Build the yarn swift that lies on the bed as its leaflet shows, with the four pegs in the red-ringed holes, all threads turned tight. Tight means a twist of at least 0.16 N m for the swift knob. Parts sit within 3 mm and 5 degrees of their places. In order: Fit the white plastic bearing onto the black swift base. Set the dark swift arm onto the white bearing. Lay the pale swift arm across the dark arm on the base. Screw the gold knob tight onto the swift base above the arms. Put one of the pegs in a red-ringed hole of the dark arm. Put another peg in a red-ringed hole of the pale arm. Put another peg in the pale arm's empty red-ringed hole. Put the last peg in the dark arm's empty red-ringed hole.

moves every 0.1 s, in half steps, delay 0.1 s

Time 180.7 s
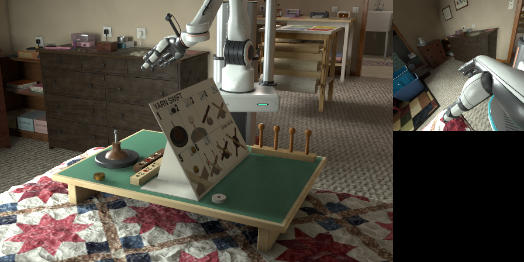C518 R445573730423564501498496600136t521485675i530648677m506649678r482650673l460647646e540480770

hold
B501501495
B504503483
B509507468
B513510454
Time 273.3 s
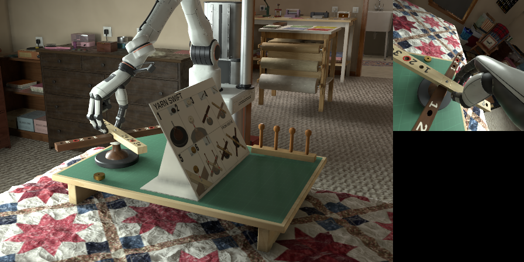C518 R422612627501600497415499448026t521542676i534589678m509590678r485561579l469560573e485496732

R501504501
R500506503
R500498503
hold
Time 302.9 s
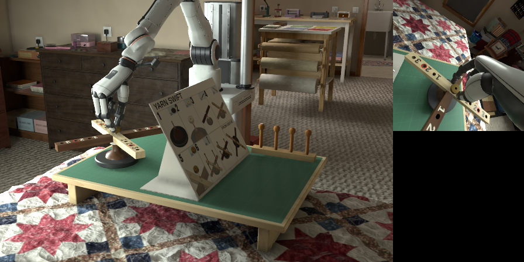C518 R428607618503600503422505438002t503550677i541583677m509563599r486559588l469557580e485499728

Rt511508500
Rt511507499i494493497
Rt513507498i493493497
Rt515507497i492493496
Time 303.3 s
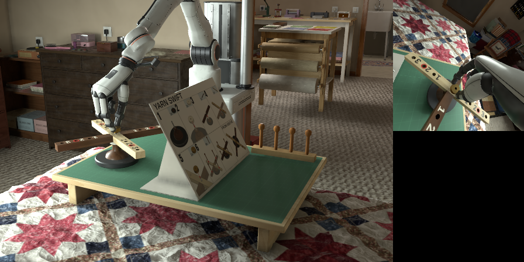C518 R428606618503600503422504438004t505549677i538584678m509563599r486559588l469557580e485499728

Rt515508497i491493496
Rt515509497i492492496
Rt514511497i493490497
R500502503t512512497i495490497
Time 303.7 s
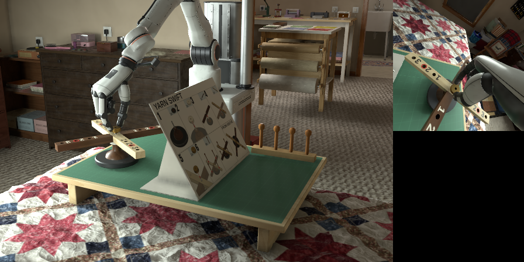C518 R428606618503600503422504437010t515544677i528588678m509563599r486559588l469557580e485499728

Rt506498500i496502500
Rt503495500i497505500
Rt502494500i499506500
Rt497496500i503504500
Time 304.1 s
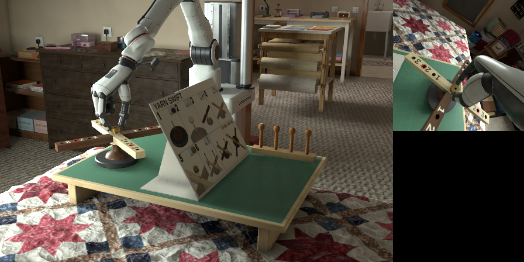C518 R428606618503600503422505438015t522541677i522592678m509564599r486559588l469557580e485499728

Rt489500500i511500500
Rt482506500i517495500
Rt482509500i517492500
Rt490510500i510491500
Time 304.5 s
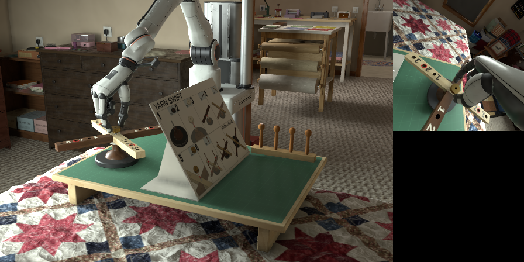C518 R428607618503600503422504438015t508541677i536592678m509563599r486559588l469557580e485499728

Rt500511500i501490499
Rt508513499i494488497
Rt510512498i493488496
Rt511508499i494492497
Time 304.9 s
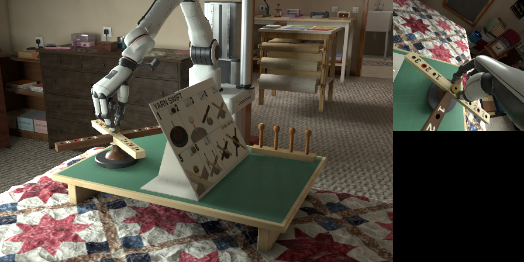C518 R428607618503600503422505438001t503550677i541582677m509563599r486559588l469557580e485499728

Rt511507499i494492497
Rt512507499i493493497
Rt514507498i493493497
Rt515508497i492493496
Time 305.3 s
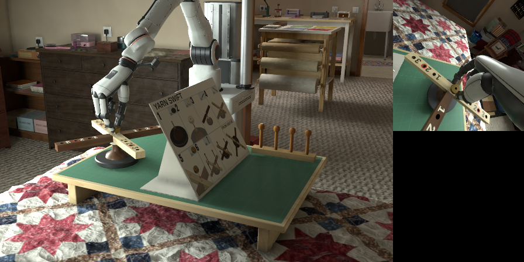C518 R428607618503600503422504438005t506547677i536585678m509563599r486559588l469557580e485499728

Rt516509497i492492497
Rt515511496i492491496
Rt513512497i493489497
Rt510513496
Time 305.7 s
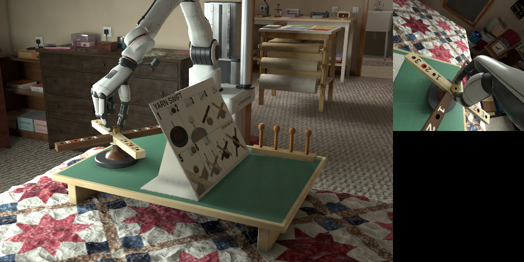C518 R428607618503600503422504438012t517543677i527589678m509563599r486559588l469557580e485499728

Rt504498500i497502500
Rt502495500i499505500
Rt499495500i501505500
Rt492498500i507503500
